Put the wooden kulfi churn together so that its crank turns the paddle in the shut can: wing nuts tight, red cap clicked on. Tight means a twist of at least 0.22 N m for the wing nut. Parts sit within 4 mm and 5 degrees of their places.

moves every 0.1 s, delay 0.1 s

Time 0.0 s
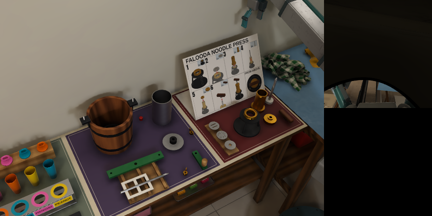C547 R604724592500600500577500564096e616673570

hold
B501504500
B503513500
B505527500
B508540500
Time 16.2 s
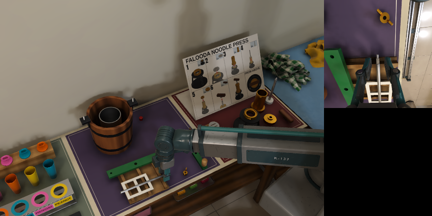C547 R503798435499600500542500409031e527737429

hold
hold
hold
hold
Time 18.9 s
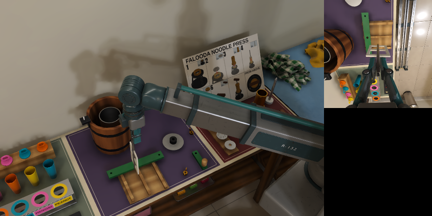C547 R476734434502600501543500410010e499683429

R472453551501498498500
R471456553
R470461556501499498500
R468469558501499498500
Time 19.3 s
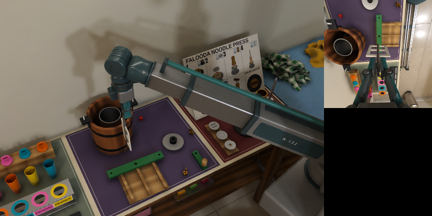C547 R468719450504600502545500411009e489669442

R466478561502498498500
R465486563
R466491563502498499500
R470495557501499499500
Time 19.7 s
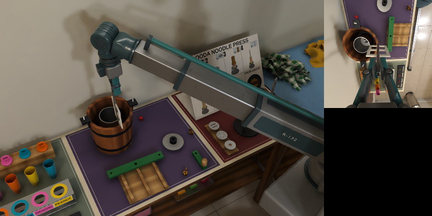C547 R458711468506600503546500411009e477661459

R475497547501499499500
R483499530
R491499516
hold
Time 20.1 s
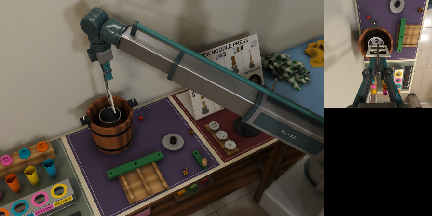C547 R450710485507600504547500412009e468660473

hold
hold
hold
R501510500498496503500
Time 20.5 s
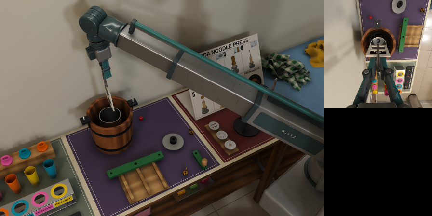C547 R449710486507600504547500412009e467660474

R501521500496493506500
R501529501496493506500
R501529501
R500521500
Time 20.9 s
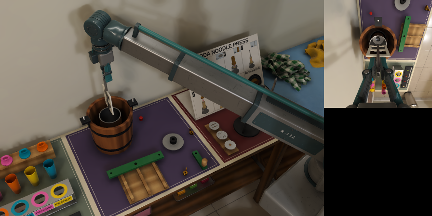C547 R449716487502600501552500415009e470664476

hold
hold
hold
hold
R500504499
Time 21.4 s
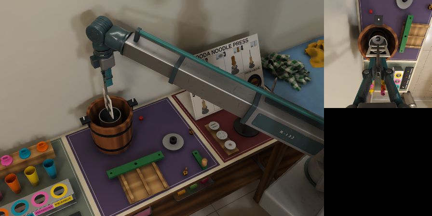C547 R449720486501600501553500415009e471669476

R500508499
R500512499
R500515500
R500524500
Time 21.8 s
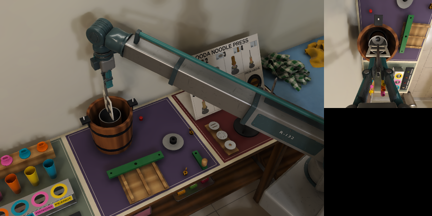C547 R449722486501600501553500415009e471671476

R500534500
R500545500
R500552500
R501554500
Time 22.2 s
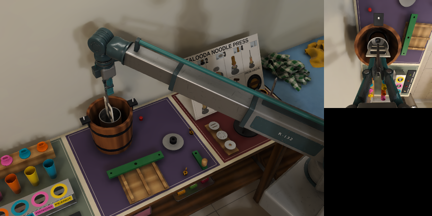C547 R449733486501600501553500415009e471679476

R501551500
R501541500
R500532500
R500523500
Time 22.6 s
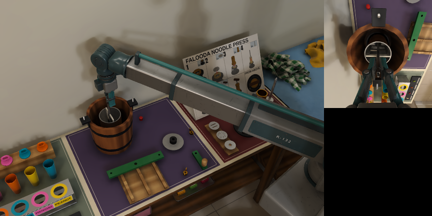C547 R449749486501600501553500415009e471694476

R500519500
R500512500
hold
hold
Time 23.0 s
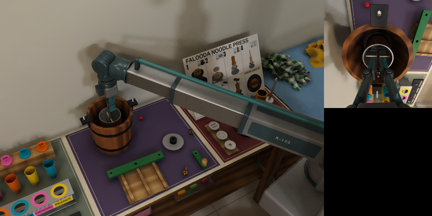C547 R449755486501600501553500415009e471700476

hold
R500500500499500500523
hold
hold
hold
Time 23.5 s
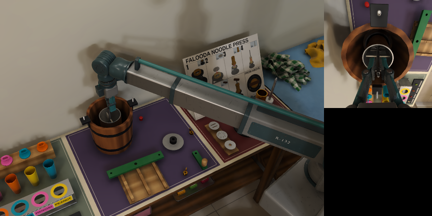C547 R449755486501600500553500415015e471700476

hold
hold
hold
hold
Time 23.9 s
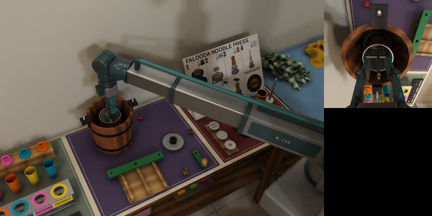C547 R449755486501600500553499415033e471700476

hold
hold
R500485500
R501471500501500501524
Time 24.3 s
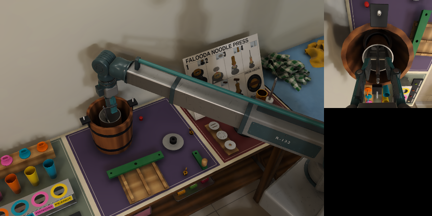C547 R449755486501600500553499415033e471700476

R504462499
R510464499
R522475498500500500500
R536485497
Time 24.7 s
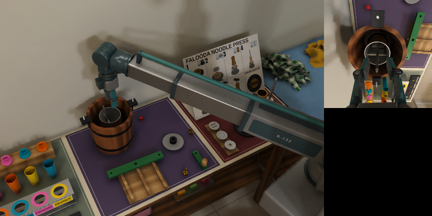C547 R451744486500600501553501415044e472692475

R550498496500501500500
R558507495
R560518495500502500500
R559528494
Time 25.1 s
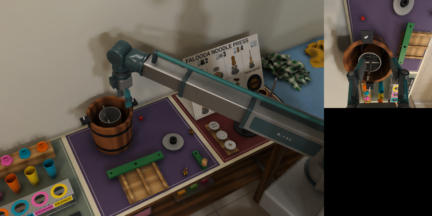C547 R466743485500600501552501415057e485689474

R555537495
R553544495500502500500
R550548496
R549550495500502500500
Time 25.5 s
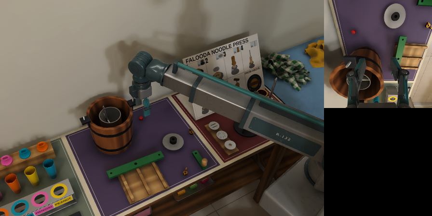C547 R483755483500600501551501414057e503699471

R549551495
R549551496500502500500
R549550496
R548548496500502500500
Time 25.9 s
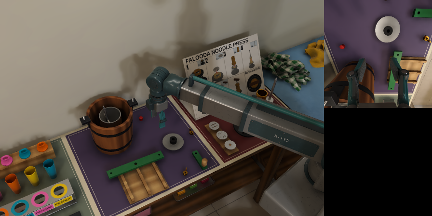C547 R498771481500600501549501413057e518712469

R543542496
R535534497
R522522497
hold
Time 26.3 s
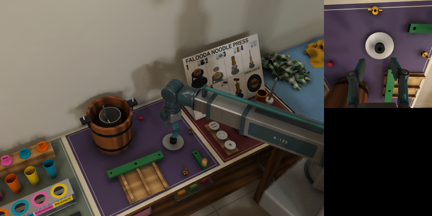C547 R511784480500600501548501412057e532724467

hold
hold
hold
R501511501
R501522502
